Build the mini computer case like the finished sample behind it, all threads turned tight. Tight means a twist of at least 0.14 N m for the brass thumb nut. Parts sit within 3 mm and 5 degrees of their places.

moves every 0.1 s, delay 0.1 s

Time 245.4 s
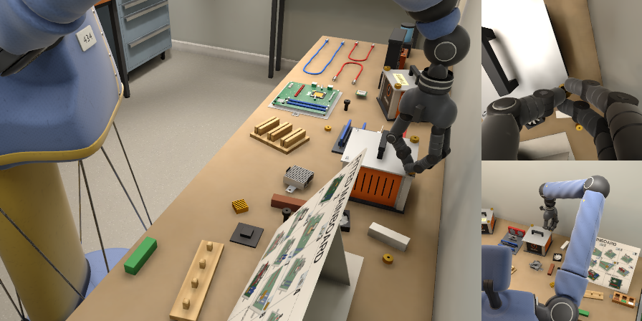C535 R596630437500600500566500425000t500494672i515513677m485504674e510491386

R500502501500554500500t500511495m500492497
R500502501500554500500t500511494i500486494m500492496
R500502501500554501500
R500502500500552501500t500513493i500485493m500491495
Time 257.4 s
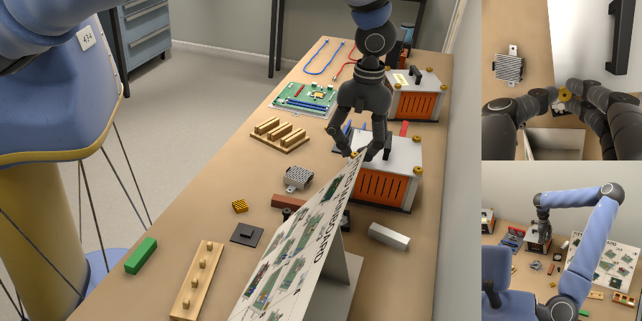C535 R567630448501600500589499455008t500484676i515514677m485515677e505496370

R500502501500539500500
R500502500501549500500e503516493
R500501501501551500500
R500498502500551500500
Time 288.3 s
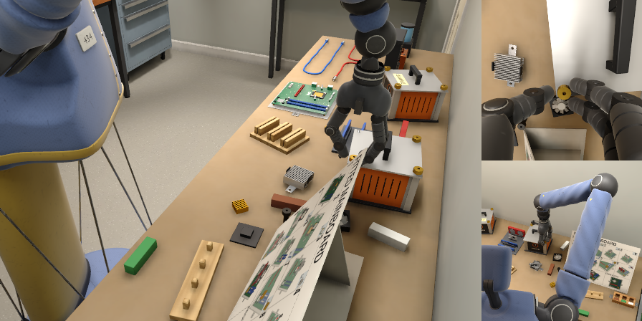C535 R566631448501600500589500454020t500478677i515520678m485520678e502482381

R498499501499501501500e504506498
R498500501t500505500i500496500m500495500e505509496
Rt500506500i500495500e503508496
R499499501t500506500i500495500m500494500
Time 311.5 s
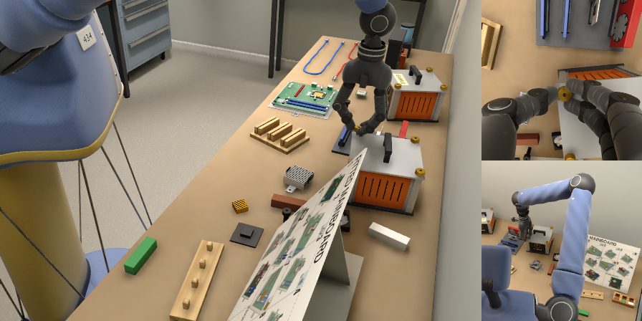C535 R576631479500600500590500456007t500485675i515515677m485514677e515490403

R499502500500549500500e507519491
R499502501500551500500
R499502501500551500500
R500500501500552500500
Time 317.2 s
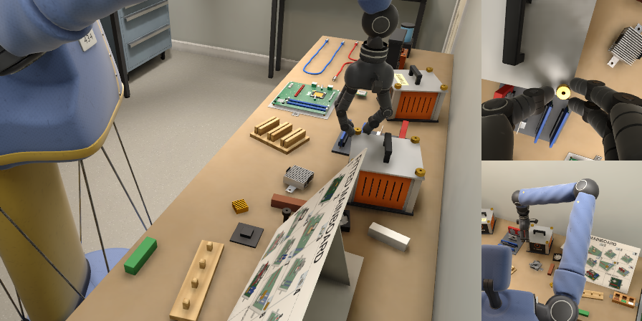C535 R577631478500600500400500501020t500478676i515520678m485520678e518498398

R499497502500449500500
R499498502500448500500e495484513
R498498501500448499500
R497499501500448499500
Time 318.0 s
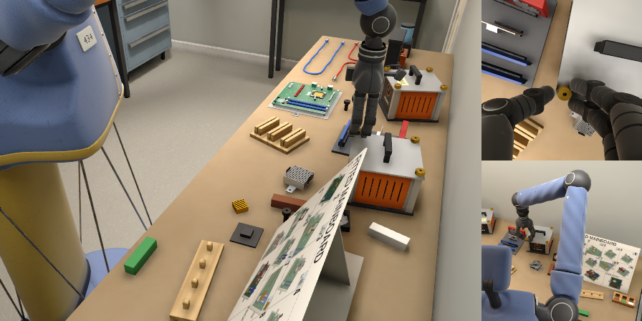C535 R577631479500600500495500400020t500478676i515520678m485520678e513483410

R499498500500447500500
R499498500500448500500
R498499501500450500500e497493513
R498499500500456500500e500499505
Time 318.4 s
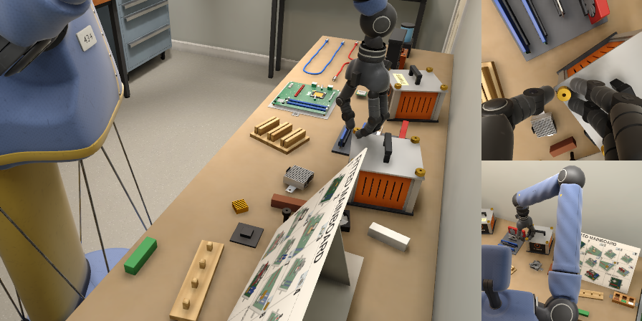C535 R576631478500600500566500425020t500478676i515520678m485520678e510476417

R499499500500473500500
hold
hold
R498498501i500499500
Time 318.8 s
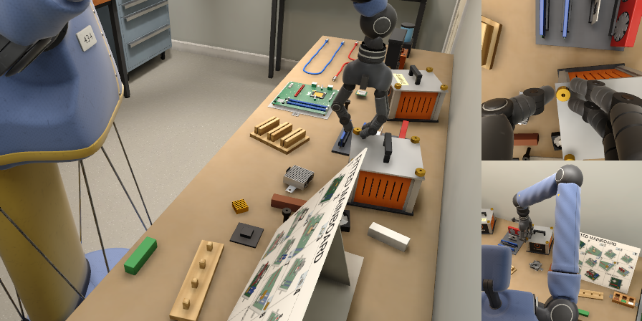C535 R576632478500600500591500459020t500478676i515520678m485520678e509475419

R497497501500500499500t500504500i500495500m500495500e503506494
R497497500500499499500i500495500e504508490
R498498500500500500500t500504500i500495500m500495500e505510490
R499498501500502500500t500501500i500499500m500499500e506511490
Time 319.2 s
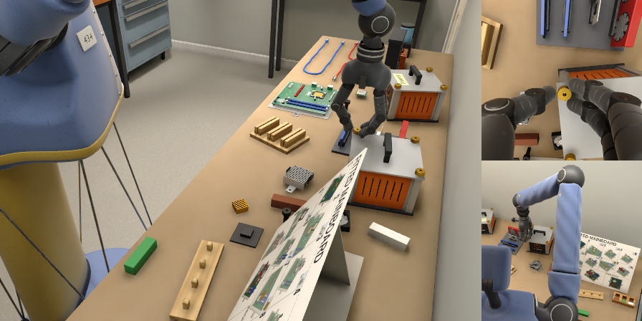C535 R576631478501600500591499459014t500481676i515517678m485517678e509476416

R499499501500507500500t500503498i500497498m500498498e508515487
R498499501500514500500t500506497i500494497m500495498
R499499501500529500500t500505498i500495498m500496498
R499498502500543500500t500505498i500495498m500496499
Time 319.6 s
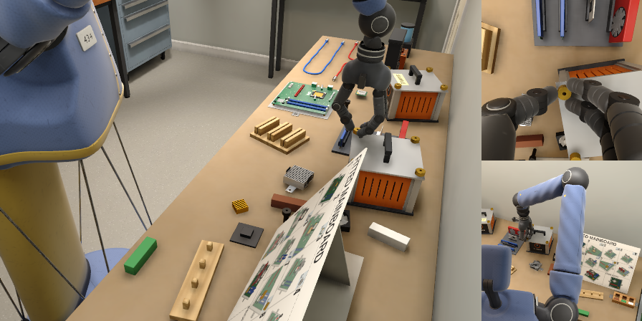C535 R576631478500600500587500450009t500484675i515515678m485515677e511480411

R499499502500550500500t500506498i500494498
R500499502500552500500t500507497i500493497m500495498
R500499501500552500500i500492497m500495498
R499498501500552500500e508520488
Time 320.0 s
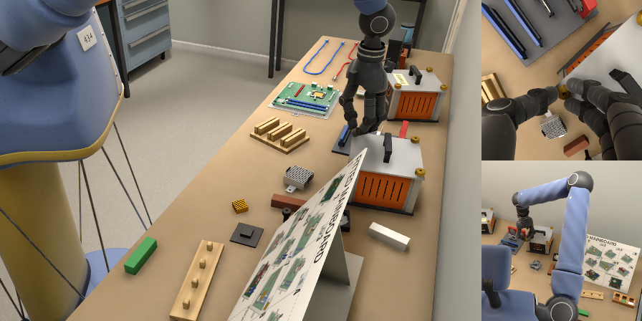C535 R576631478501600500536500407008t500485675i515515678m485514677e514487405

R499499501500552500500t500508497i500492497m500494498
R499499501500552500500m500495498
R499499501500552500500m500496499e507519491
R499499501500552500500
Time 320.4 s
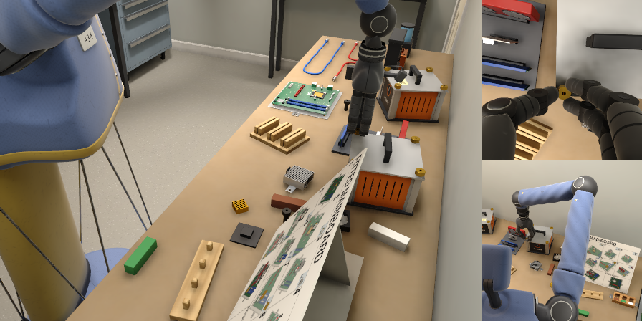C535 R577631478501600500461500408007t500484675i515514677m485513676e517495399

R499499501500552500500
R499499500500552501500e506520492
R499499500500551501500
R498499501500551500500e505517494
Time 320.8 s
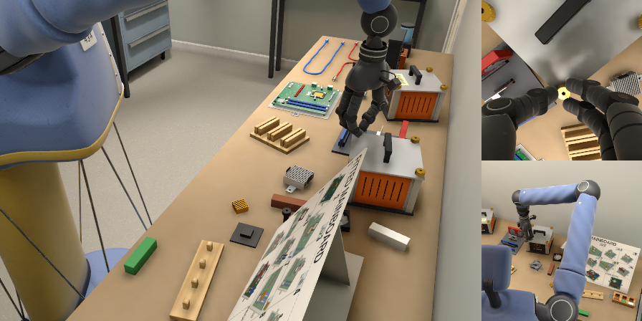C535 R577631478500600500408501461007t500484675i515514677m485513677e519502394

R498499500500551500500
R498499500500550500500
R498499500500550500500e505517496
R498499501500549500500
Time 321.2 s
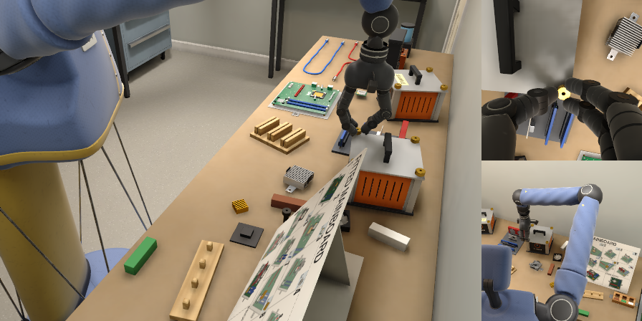C535 R577631478501600500406501533007t500484675i515514677m485513677e520509391

R497499501500550500500
R497499501500550500500e504516496
R497499501500549501500
R497499501500549501500e503513497
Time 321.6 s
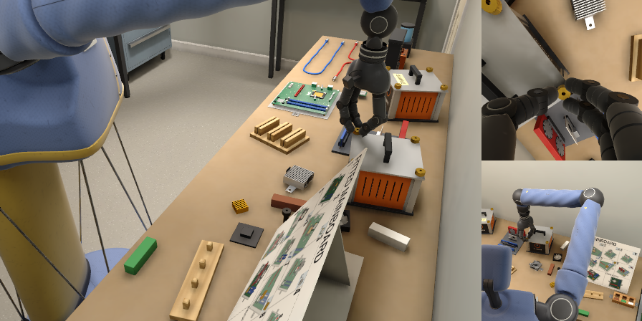C535 R577631477501600500452501588007t500484675i515513677m485513677e521514388

R497500501500549500500
R497499502500550500500
R497499502500549500500e503515497
R498500502500549500500
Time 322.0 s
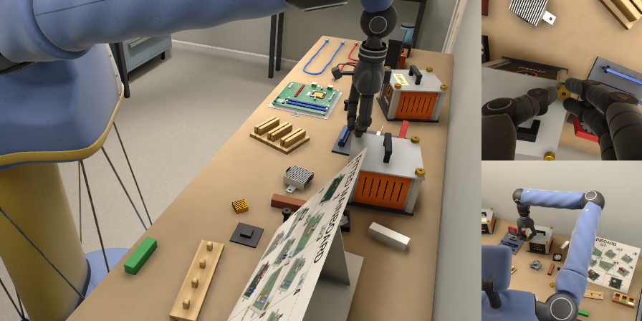C535 R576631477501600500523500597006t500484675i515513677m485513677e522520386

R498499502500550500500e502513496
R498499502500550500500
R498500502500548500500
R498499502500545500500e501504500
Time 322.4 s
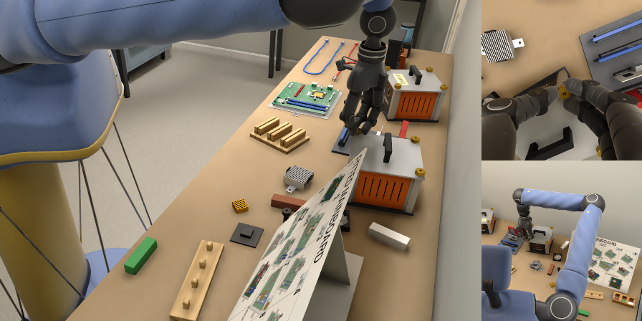C535 R576631477500600500582500557006t500485675i515513677m485513677e523525385

R498499502500540500500t500506498i500496499e499491503
R498499502500525500500t500502500i500498500m500499500e498486504
R499499502500506500500t500499500i500501500m500501500e497484504
R499499501500482500500t500497500i500502500m500502500e497483505
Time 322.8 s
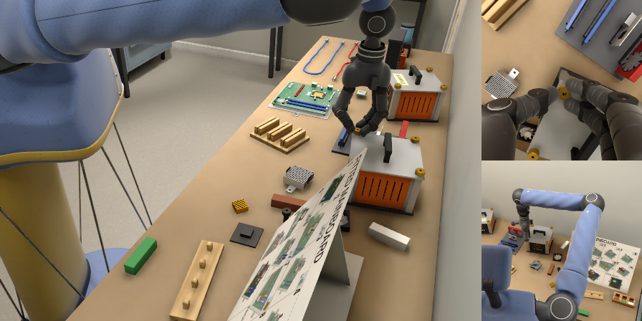C535 R576631478500600500600500507007t500485675i515514677m485514677e523522386

R500499500500464500500t500497500i500503500m500503500
R500499501500455500500e498489504
R500499501500452500500i500501499
R500498501500450499500e498487505
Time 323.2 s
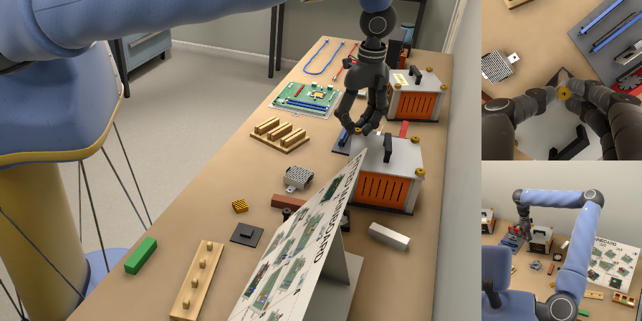C535 R576631478500600500588500547013t500481676i515517678m485516677e522516388

R500498500500449499500
R500497500500449500500t500501499e498488506
R499499500499452500500
R500498502500455500500t500500499i500501501m500501500
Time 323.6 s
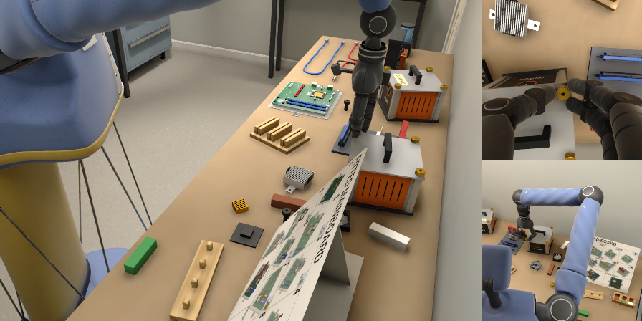C535 R576631477500600500533500594014t500481676i515517677m485517677e520510390

R500499502500456500500t500500501
R500499502500454500500t500500501m500501500
R500499501500451500500
R500498502500450499500
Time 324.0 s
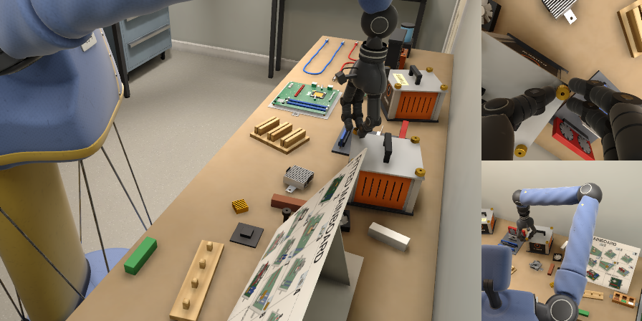C535 R577631477500600500467500594015t500480676i515518678m485518677e519506392

R499498502500450499500e498487511
R499498502499449500500t500501499
R499498502499450500500
R499499502500450500500e497486511
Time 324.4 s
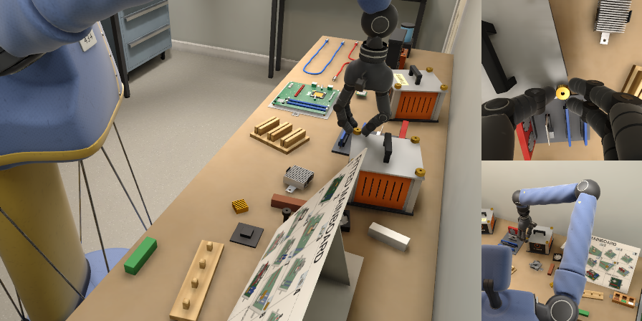C535 R577631478500600500412500547015t500480676i515518678m485518677e518499396

R499499502500449500500
R498498502500448500500
R498498502500447499500e495485513
R498498501500448499500
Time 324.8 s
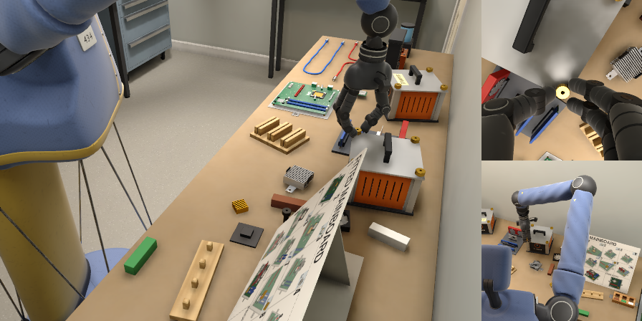C535 R577631478500600500403500474015t500481675i515518678m485518677e516492401

R497498501500448500500
R498499501500447500500t500499501m500501500e496485516
R499499501500448500500i500501500
R498498501500448500500
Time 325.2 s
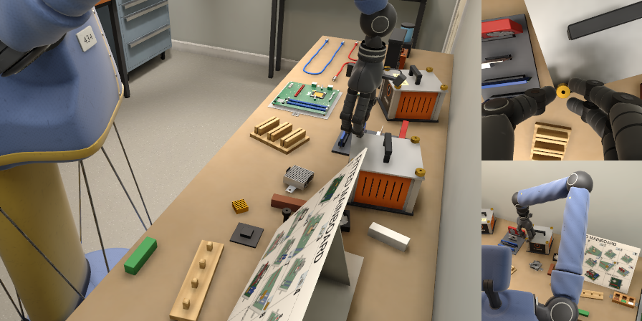C535 R576631478500600500449500414015t500481675i515518678m485518677e513485407

R498498501500447500500t500499500m500501500e494486518
R498498501500447499500
R498498500500450499500t500499500i500501500
R498499500499451500500m500501500e498493513
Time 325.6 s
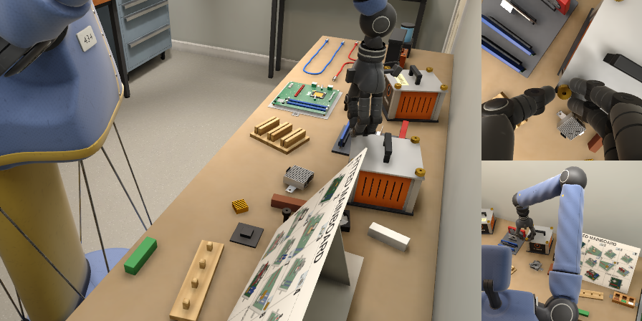C535 R576631478500600500524500403018t500479676i515519678m485519677e510477415

R498499500499452500500e501499507
R499499500500451500500t500499500e502502501
R499499500500461500500e502503499
R499499500500479500500
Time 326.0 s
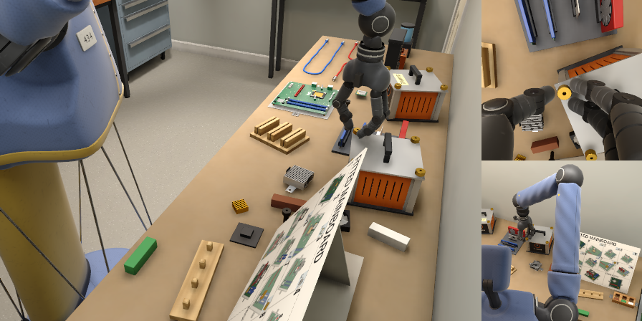C535 R576631478500600500582500443019t500479676i515520678m485520678e509475418

hold
hold
R498498502t500502500i500498500m500498500e504506496
Rt500504500i500496500m500496500e505509493
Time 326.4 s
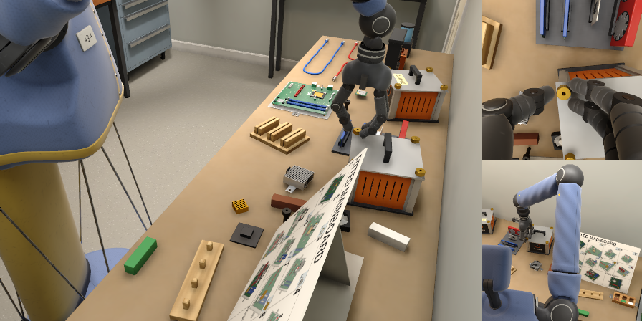C535 R576631478500600500591500459020t500478676i515520678m485520678e509474418

Re506511491
R499499501500502500500t500504500i500496500m500496500e506512490
R499499501500507500500t500499500i500499500m500501500e508515487
R498499501500514500500t500503499i500498499m500498499
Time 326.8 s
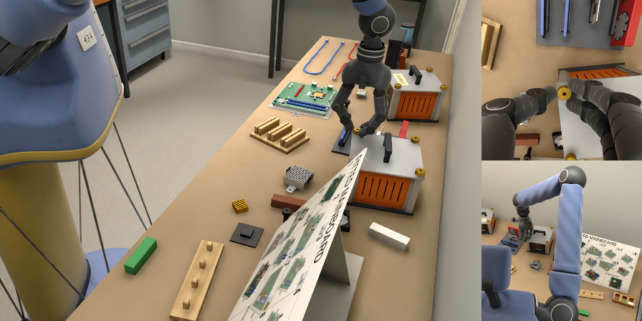C535 R576631478500600500591500458012t500482676i515517678m485517678e510477414

R499499501500529500500t500506497i500495498m500496498
R499499502500543500500t500504498i500497499m500497499
R499499502500550500500
R500499501500552500500t500503499i500497499m500497499
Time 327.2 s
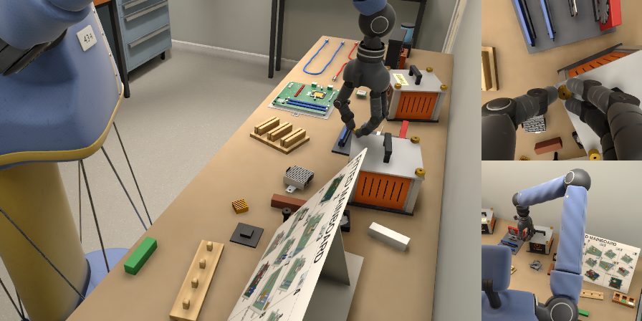C535 R576631478500600500567500426009t500484675i515515677m485516677e513483408

R500499501500551500500t500504499i500496499m500496499
R499499501500552500500t500506498i500495498m500495498
R499499501500552500500t500507498i500495498e508520491
R499499501500552500500t500507497i500495498
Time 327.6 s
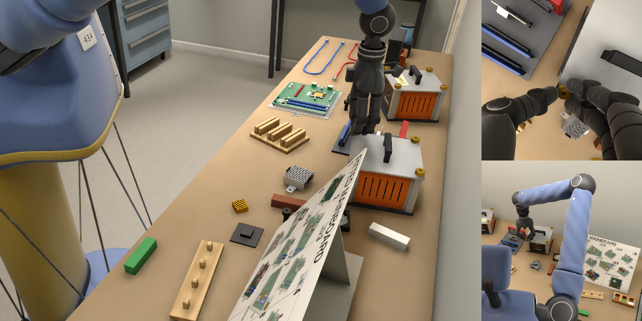C535 R576631479501600500497500400008t500484675i515515677m485514677e516491401

R499500501500552501500t500508497i500494498m500495499
R499500500500551501500t500508497i500493498e507519492
R499500500500551500500
R498499500499552500500t500509497m500497499
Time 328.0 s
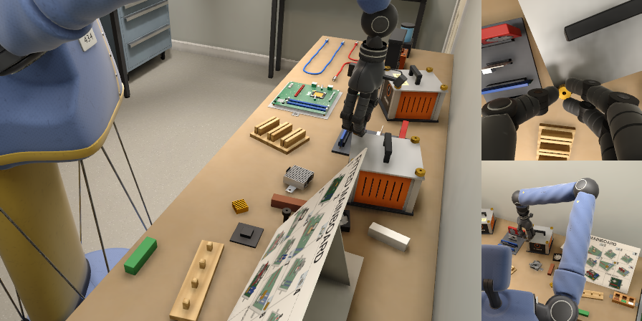C535 R577631478500600500429500429006t500485675i515514677m485512676e518498397

R498500500500552500500e506520493
R498500501500551500500
R498500500500552500500
R498500500500551501500e505518494
